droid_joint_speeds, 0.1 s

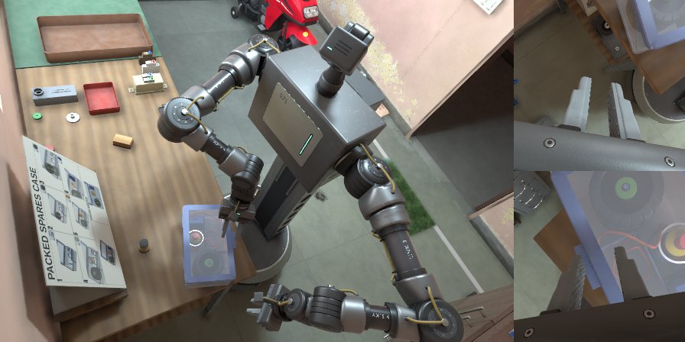R joints 87 -14 -109 114 -66 -37 -15, 361 124 130, 31 35 -88, 75 -66 0, 33. L joints 89 73 -101 123 -56 -3 -101, 439 354 173, 21 -35 -91, -86 -51 0, 20. Torso joints 782. Base. Camera 761 367 1169, -49 -32 -81, -78 57 26

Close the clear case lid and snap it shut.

[0.34, 0.05, 0.16, 0.58, -0.28, 0.16, 0.63, 0.40, -0.01, -0.01, -0.01, -0.04, 0.02, 0.01, -0.03, 0.82, 0.002, 0.000, 0.000, 0.00]
